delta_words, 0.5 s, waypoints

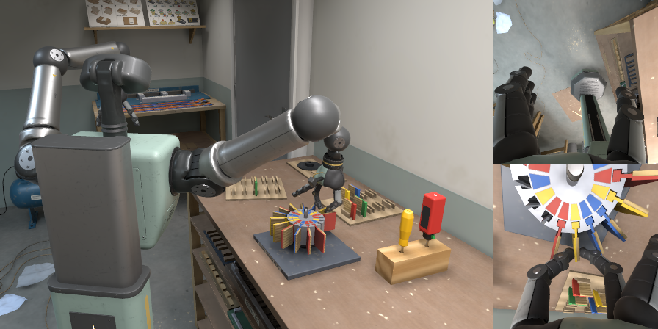R 240 568 1126, -8 99 7, -70 -10 71, 4, tips 0 -10 145, 23 104 128, 0 12 147, -23 104 128. L -521 399 1571, 0 100 0, 99 0 -13, 126, tips 0 76 145, 23 -74 147, 0 -74 147, -23 -74 147. Base. Camera 678, 0 35 94, 100 1 0

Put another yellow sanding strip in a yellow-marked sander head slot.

R up 13 tipaway 0 open 6t500497500i500500500m500505501r500500500 L right 0 B500500500
